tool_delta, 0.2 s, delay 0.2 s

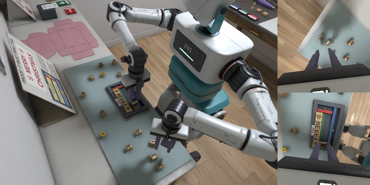R 26 750 608, -1 100 1, 85 0 52, 27. L 150 752 357, 0 100 0, -97 0 22, 40. Base. Camera 1626, 5 75 65, 100 -7 0

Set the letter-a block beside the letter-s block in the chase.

R499503503499499501496 L500500500500500500501 B500500500
